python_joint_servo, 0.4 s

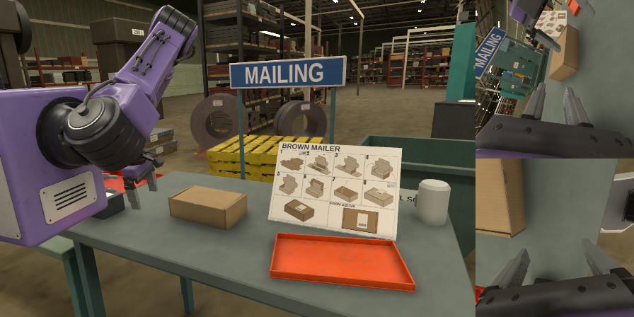R joints 132 5 43 117 -60 -45 6, 410 -23 121, 17 2 -98, -98 -9 -17, 94. L joints 23 76 122 124 6 -15 -19, 447 133 136, 50 -84 -22, -32 6 -95, 34. Torso joints 832. Base. Camera -313 -620 476, 90 35 -27, 35 -94 -4
right.servo_j([2.300, 0.081, 0.744, 2.038, -1.048, -0.784, 0.103])
right.gripper.move(0.094)
left.servo_j([0.399, 1.330, 2.125, 2.156, 0.104, -0.253, -0.335])
left.gripper.move(0.034)
torso.move(0.832)
base.move(0.000, 0.000, 0.000)

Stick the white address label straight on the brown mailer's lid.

right.servo_j([2.292, 0.087, 0.740, 2.030, -1.047, -0.784, 0.092])
left.servo_j([0.425, 1.320, 2.104, 2.146, 0.085, -0.249, -0.314])
base.move(-0.071, -0.006, 0.186)
